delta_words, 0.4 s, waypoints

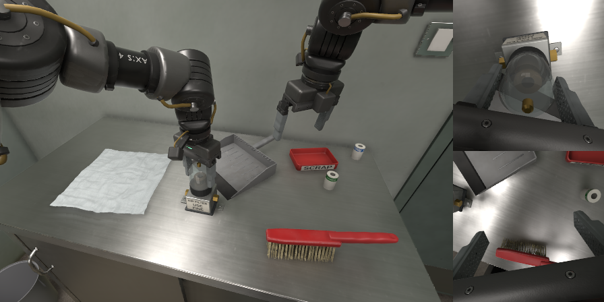R 172 270 453, -6 99 14, 93 0 38, 110. L -71 401 432, 0 100 0, -81 0 58, 66. Camera 510, 0 59 81, 100 0 0

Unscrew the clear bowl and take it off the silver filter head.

R right 0 L down 1 cw 54
